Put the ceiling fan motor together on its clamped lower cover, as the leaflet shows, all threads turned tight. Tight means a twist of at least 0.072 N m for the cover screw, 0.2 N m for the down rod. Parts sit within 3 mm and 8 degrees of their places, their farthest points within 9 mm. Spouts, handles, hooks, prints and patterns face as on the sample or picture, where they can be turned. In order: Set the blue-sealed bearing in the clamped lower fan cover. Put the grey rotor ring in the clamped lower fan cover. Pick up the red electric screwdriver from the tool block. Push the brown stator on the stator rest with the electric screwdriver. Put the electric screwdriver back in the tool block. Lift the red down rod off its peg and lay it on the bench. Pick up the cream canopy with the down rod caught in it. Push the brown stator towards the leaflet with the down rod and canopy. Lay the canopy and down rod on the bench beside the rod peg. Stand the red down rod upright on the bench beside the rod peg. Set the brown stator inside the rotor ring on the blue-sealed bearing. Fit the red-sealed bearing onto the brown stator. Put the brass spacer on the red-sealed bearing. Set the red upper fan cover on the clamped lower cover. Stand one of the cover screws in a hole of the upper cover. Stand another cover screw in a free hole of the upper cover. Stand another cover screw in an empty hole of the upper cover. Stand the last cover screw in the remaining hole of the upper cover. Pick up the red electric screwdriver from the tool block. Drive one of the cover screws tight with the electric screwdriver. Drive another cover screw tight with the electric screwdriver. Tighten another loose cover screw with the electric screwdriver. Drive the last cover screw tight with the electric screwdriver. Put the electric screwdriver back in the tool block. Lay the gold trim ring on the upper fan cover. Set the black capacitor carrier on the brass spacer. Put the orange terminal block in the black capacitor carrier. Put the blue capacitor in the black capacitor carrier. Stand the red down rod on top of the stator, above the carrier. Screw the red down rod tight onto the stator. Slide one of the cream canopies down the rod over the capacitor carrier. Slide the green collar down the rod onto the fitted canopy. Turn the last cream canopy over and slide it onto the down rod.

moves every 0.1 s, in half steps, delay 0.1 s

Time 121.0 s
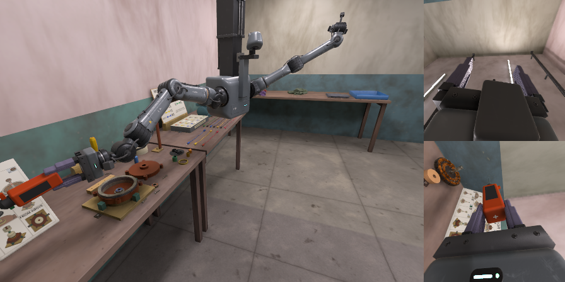C522 R379572370429507430498400493043e451527481 L738450675544497590413474541094e651508634

R498460499e500460500 L501460498e500460500
R500456500e500458500 L500458500e500458500
R500458500e500460500 L500460500e500460500
R501458498e500460500 L500460500e500460500
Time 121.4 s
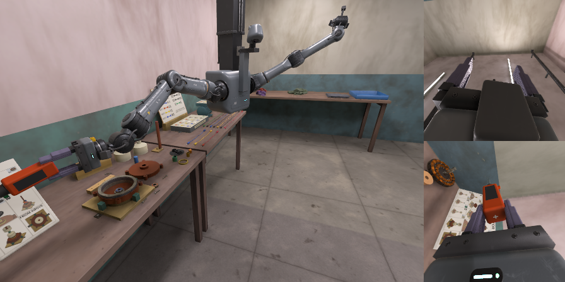C522 R379564370429507430497400493043e451519481 L738441675543497590413474541094e651498634

R500456500e500458500 L500460500e500458500
R500458500e500460500 L500462500e501460503
R498464499e498466499 L500468500e505466506
R498474499e498474499 L500476500e506472508
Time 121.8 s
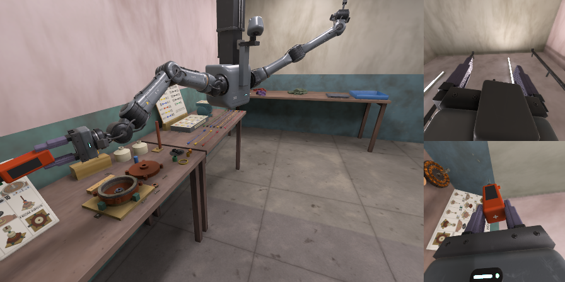C522 R379555370429507430498400493043e451510481 L738433675543497590413474541094e651490635

R500484500e498484499 L500484500e503482503
R500492500 Le500492500
L498498499
hold
